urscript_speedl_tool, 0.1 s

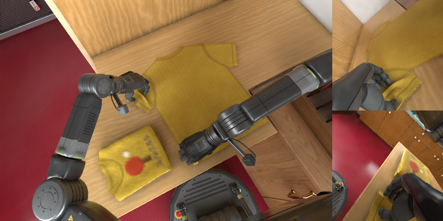R 78 706 87, 0 100 0, -87 0 -49, 28, tips 15 25 125, 21 67 125, 4 68 125, -12 68 122, -28 70 109. L -129 706 317, 0 100 1, -77 1 -64, 36, tips 15 -21 125, 21 -72 125, 4 -72 125, -12 -72 122, -28 -74 109. Base. Camera 1532, -3 94 34, 100 3 0

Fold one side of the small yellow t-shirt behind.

speedl(in_tool([0.001, -0.011, -0.005, 0.00, 0.00, 0.00]), a=5) # right
rq_move(206) # right
set_thumb([0.001, 0.014, 0.004]) # right
set_index([0.000, -0.014, 0.000]) # right
set_middle([0.000, -0.014, 0.000]) # right
set_ring([0.000, -0.014, 0.000]) # right
set_little([0.000, -0.014, 0.000]) # right
speedl(in_tool([0.003, -0.013, 0.004, 0.00, 0.00, 0.00]), a=5) # left
rq_move(181) # left
set_thumb([0.000, -0.023, -0.002]) # left
set_index([0.000, 0.012, 0.000]) # left
set_middle([0.000, 0.012, 0.000]) # left
set_ring([0.000, 0.014, 0.000]) # left
set_little([0.000, 0.013, 0.000]) # left
set_base([0.000, 0.000, 0.00])
